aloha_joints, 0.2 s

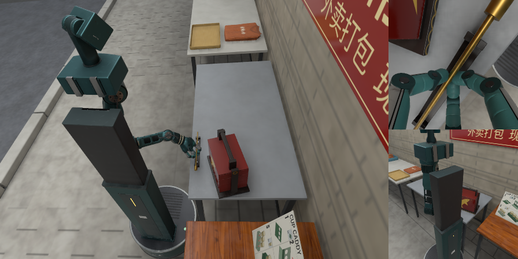R joints 58 -19 98 -49 -31 -122, 185 -289 849, 3 -34 -94, -9 94 -34, 3, tips 0 -16 151, 5 3 151, -6 3 151. Torso joints 825. Base. Camera -684 -532 2121, 64 17 -75, 14 -99 -10
[1.007, -0.338, 1.717, -0.851, -0.547, -2.123, 0.02, 0.000, -0.016, 0.151, 0.005, 0.003, 0.151, -0.006, 0.003, 0.151, 0.825, 0.000, 0.000, 0.000]

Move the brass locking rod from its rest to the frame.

[0.988, -0.367, 1.913, -0.677, -0.675, -2.335, 0.03, 0.000, -0.003, 0.144, -0.013, -0.008, 0.138, 0.012, -0.007, 0.138, 0.825, 0.000, 0.000, 0.000]
